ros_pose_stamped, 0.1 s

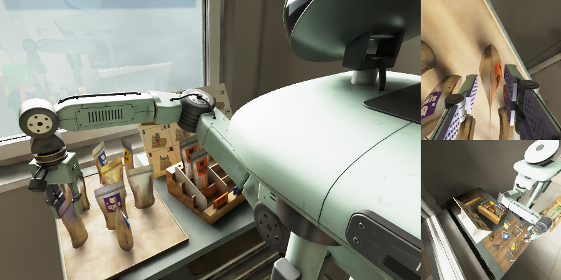R 590 385 126, 0 0 -100, 53 85 0, 31. Base. Camera -16 352 585, 74 -48 -48, -54 -84 0
pose: {position: {x: 0.5904, y: 0.3849, z: 0.1257}, orientation: {x: -0.275, y: -0.962, z: -0.001, w: 0.001}}
gripper: {position: 0.0310}
base: {forward: 0.0000, left: 0.0000, turn_left: 0.000}

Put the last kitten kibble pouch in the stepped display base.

pose: {position: {x: 0.5908, y: 0.3848, z: 0.1154}, orientation: {x: -0.276, y: -0.961, z: -0.002, w: 0.001}}
base: {forward: 0.0000, left: -0.0001, turn_left: 0.000}
